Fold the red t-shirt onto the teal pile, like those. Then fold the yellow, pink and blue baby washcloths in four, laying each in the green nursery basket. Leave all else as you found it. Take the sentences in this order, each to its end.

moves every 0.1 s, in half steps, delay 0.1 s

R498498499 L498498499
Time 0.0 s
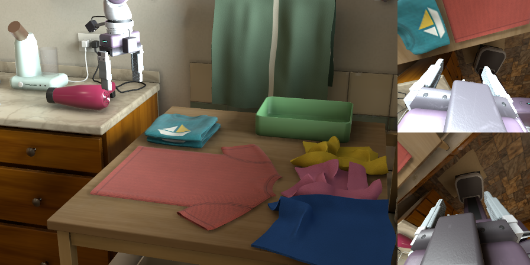C520 R386599530499600500434499425094e326507533 L453600610500600500434500425094e393509607

B502502503
B508509510
B516518520
L504502502 B523528530
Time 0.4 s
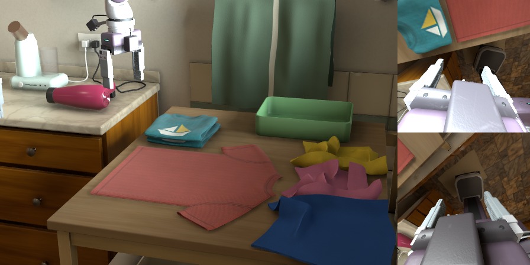C520 R389599531500600500436500423094e329507533 L455599613501600500436501423094e395509608

B529536538
B534542545
B539547551
B541550554
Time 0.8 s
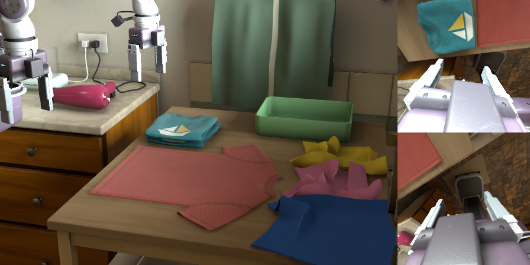C520 R416599544499600500445499416094e352507538 L470600634500600500445500416094e409509620

B541552555
B541551555
R495498502 B540549553
B536544548
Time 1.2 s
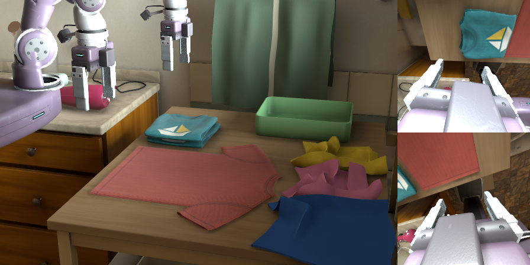C520 R448599567499600500460499409094e385507551 L487600664500600500460500409094e429509641

B531539541
B525531533
B519522525
B511512515
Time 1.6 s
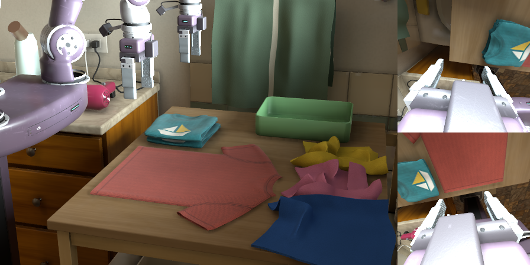C520 R467599587499600499470499405094e409507564 L496600687500600500470500405094e441509658

hold
hold
hold
hold
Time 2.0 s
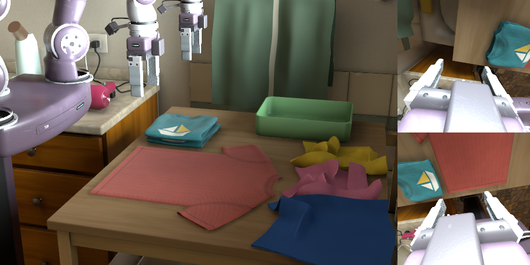C520 R469599589499600500472499404094e414507566 L496600690500600500472500404094e443509662

hold
R498508506500500500495 L510504476500496500496
R493516510500500500489 L516506448499490497491
R492522514 L523508430500488496500
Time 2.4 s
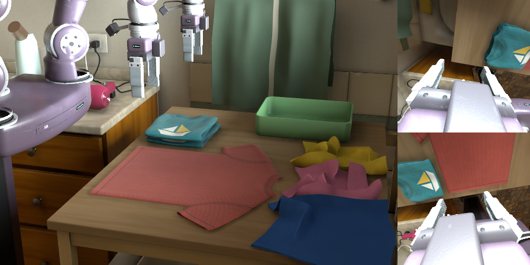C520 R469600590499600499472499404083e414507567 L498601687500600500474500403085e444509662

R492526518501500498493 L526512422500486496493
R491532522 L531516416499484497500
R490534524500500500492 L534520410499482497493
R490536524 L536522405497482497500
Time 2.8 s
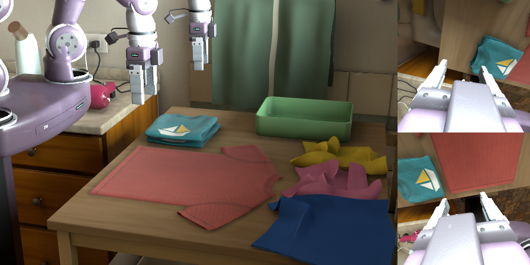C520 R468607594499600499472499404068e416509570 L504604670502600501485501401071e446510656

R491536522503500499493 L536524400498482495493
R490538524 L537526398498480495500
R490538524503500499493 L537526398497480497494
R492538525 L537528403499482497500
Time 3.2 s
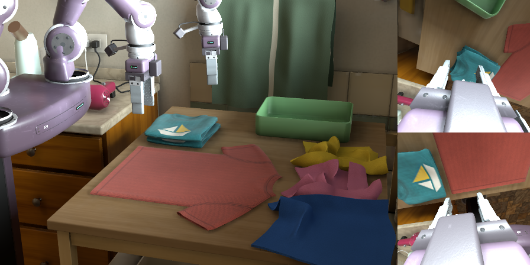C520 R466615600500600500472499404054e420512574 L512610650505600501499501400058e452513648

R492538523500500500494 L535530408499484497495
R492538518 L532532414499484497500
R493536517501500498497 L529532421499486497497
R494534515 L525532430499488497500
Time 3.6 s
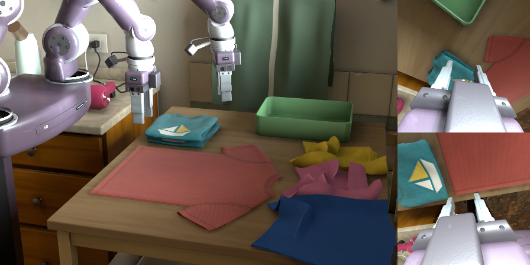C520 R465624604499600499472499404045e423516578 L520617631505600502511501401050e460518639

R495530513 L520532441497490497500
R494530508 L517534451499492497500
R498530506502500501496 L516536457498492499495
R498530506 L515542461499494502500
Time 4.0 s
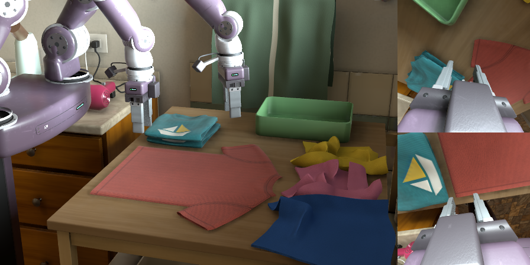C520 R465631607500600500472499404041e426520582 L525624619506600502518501402045e466525632

R498530506 L514546462498494504500
R496530505 L513548464498494504500
R496528505501500498497 L512546466497494503500
R497524503 L510542472497496503500
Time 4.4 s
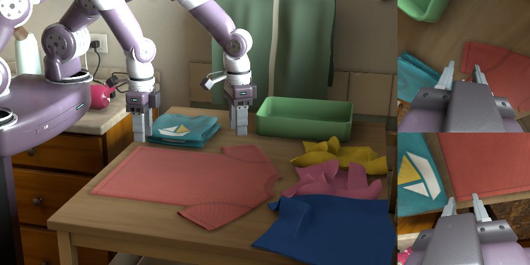C520 R465638608499600500472500404038e429524584 L528634611503600501523501403045e473534627

R497522501 L508538477498498504497
R497516501 L504530484499498502500
R497510501 L502522490499498502500
R497504501 L500510494
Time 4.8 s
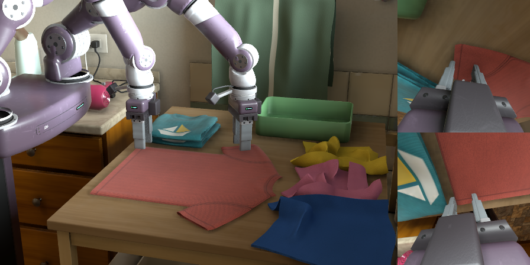C520 R465642609500600500472500404038e431527586 L530642607500600500525500403042e477542624

hold
hold
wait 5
R496498498 L496496498
hold
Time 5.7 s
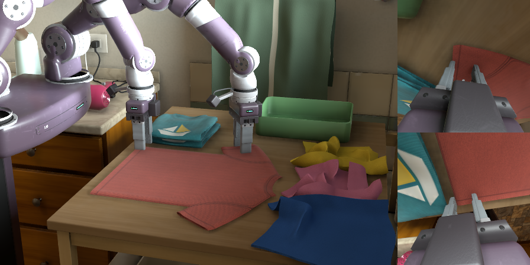C520 R465643609500600500472500404038e431528586 L530643606500600500525500403042e478544623

L496496498
hold
hold
R497502497 L498502499
R497506497 L498506499
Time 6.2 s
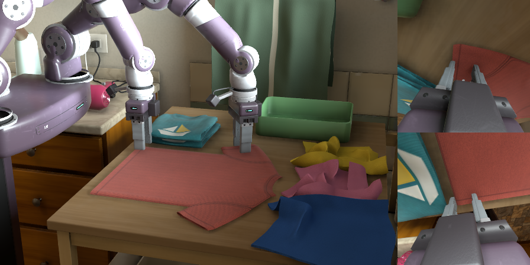C520 R464643609500600500472500404038e431528586 L530642606500600500525500403042e478544623

R497510497 L498510499
R497512497 L499512497
R498510495 L499510497
R498508495 L497514497
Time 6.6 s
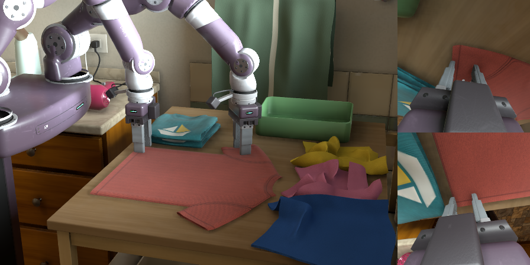C520 R464645608500600500472500404038e432529587 L530644606500600500525500403042e478545623

R499504497
hold
hold
R498504495500500500494 L498510495500500500493
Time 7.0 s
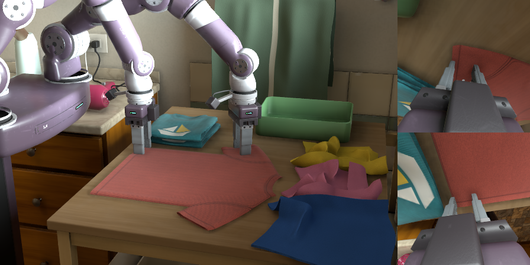C520 R464645608500600500472500404038e432529587 L530644606500600500525500403042e478545623

R499504493500500500490 L499506493500500500490
R499504493 L499506493497500501490
R496504494500500500493 L499506493497500501490
R497504492 L499506493
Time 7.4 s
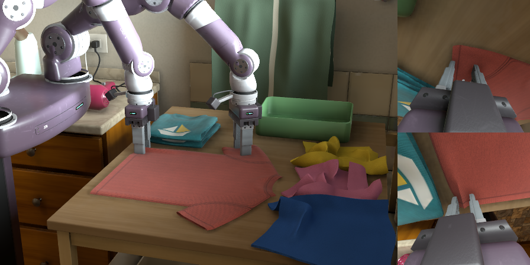C520 R464645607500600500472500404021e432529586 L530644605500600500525500403042e478545623

R497504492500500500495 L499506491500500500500
R495504491 L499506491500500500490
R495504491500500500495 L499506491500500500490
R495504491 L499506493500500500490
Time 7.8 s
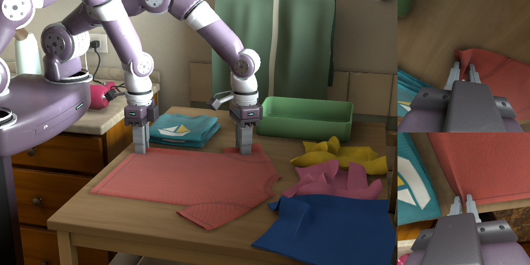C520 R464645606500600500472500404011e432529586 L531644604500600500525500403022e478546622

R497504492500500500496 L499506493500500500490
R495504491 L499506493500500500495
R495504491 L499506491497500501494
R495504491 L499506491
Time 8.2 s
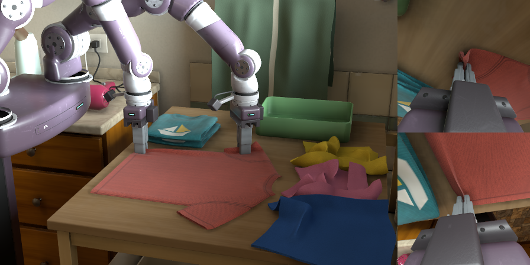C520 R463645605500600500472500404006e432529585 L531644603500600500525500403005e478546621

R495504491 L499506493500500500500
hold
hold
L497506497
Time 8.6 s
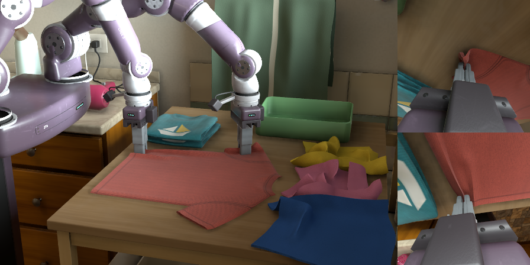C520 R463645604500600500472500404006e432528585 L531644602500600500525500403005e478547621

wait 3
R497500497502500501500 L495496496502502496500
R496494494504500500500 L494486493502506490500
R496490494505500498500 L496474490504510486500
R495484496508500497500 L495464487505512483500
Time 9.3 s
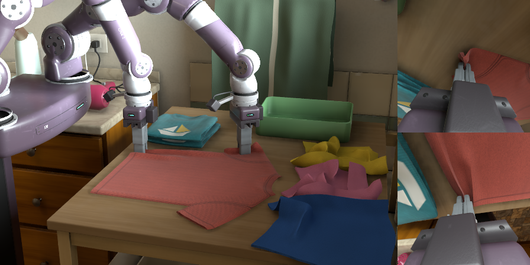C520 R463645603500600502472501404005e432528584 L531643601503600501523500403005e477545620

R494482493510500498500 L494462484506514481500
R496482494510500496500 L493464482505514483500
R496486494510500496500 L492468479507516483500
R497486492512500497500 L493470480507518483500
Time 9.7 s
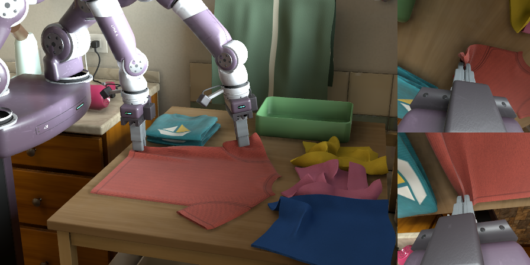C520 R462642603502600508472508404005e430524580 L530636598516599503514501401005e471537618

R497488492512500497500 L492472477506518485500
R495490491512500497500 L490476472508520486500
R496490490514500497500 L487478469509522484500
R497490488515500495500 L488478462511524485500
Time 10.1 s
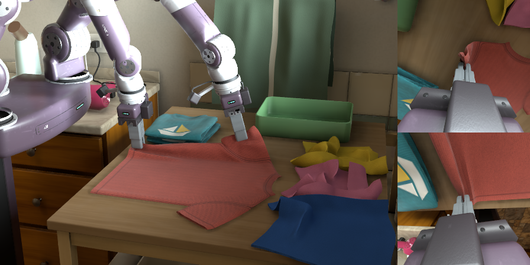C520 R462639601505598517472518406005e427522576 L529630593528596505501505400005e465532616

R495492487517500496500 L487482460513526486500
R495492487517500496500 L487484460513526486500
R495494487518500494500 L487488460511526489500
R496496490518500494500 L486492461512526492500
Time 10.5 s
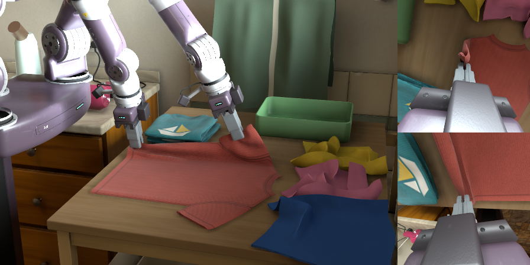C520 R461638598508595529473530409005e423523569 L526627585540591507483515403005e460530611

R496498490518498494500 L488498462511526494500
R496500490518498494500 L489502460513526495500
R496502490518500494500e492514477 L487508460513526495500
R496502490518500494500e501510481 L487512460513524495500
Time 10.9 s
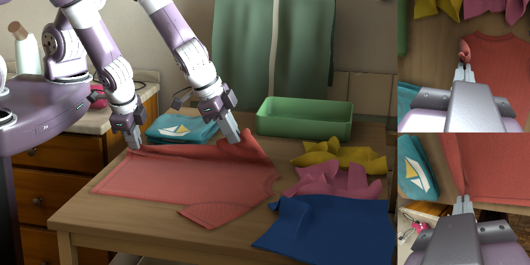C520 R461637596512590541475543413005e418526563 L524626576546589507466525409005e457531606

R496502490519500495500e502512479 L486516461513524495500e495512485
R495502491519500495500e504514480 L487518464515524495500e496518468
R495504491518500494500e510512482 L488518467513520495500
R497506492515500495500 L489520469512518497500
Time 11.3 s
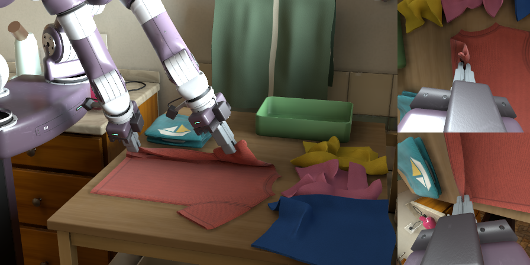C520 R460638594515583553476556420005e419529559 L521629568550586508451535420005e455535600

R496506494515500495500 L491522475512518497500
R497506497513500495500 L492522477512516497500
R497508497512500497500 L491524481512512497500
R497508497512500497500 L492524483512510498500
